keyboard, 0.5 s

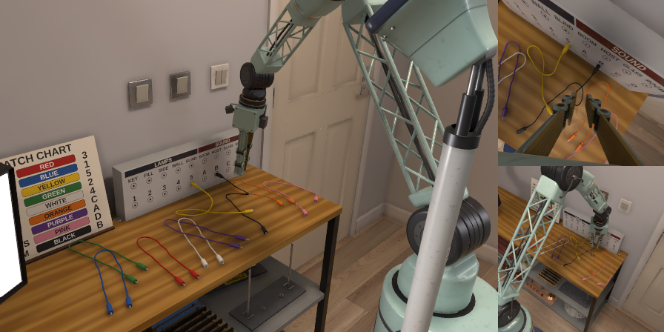R -3 727 1536, -12 99 5, 32 -1 95, 25. Camera 849, 2 43 90, 100 -4 0

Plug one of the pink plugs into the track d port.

> d61 s34 q36
